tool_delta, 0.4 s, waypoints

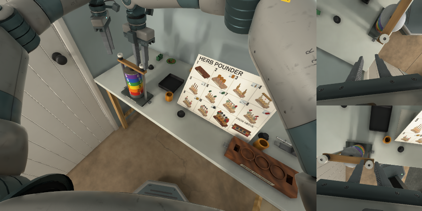R -76 363 524, 0 100 0, 77 0 -64, 37. L -261 368 674, 0 100 0, 2 0 -100, 41. Base. Head 8 52. Camera 626, 0 79 61, 100 0 0

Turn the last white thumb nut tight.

R500500500500500380500 L500500500500500500500 B500500500
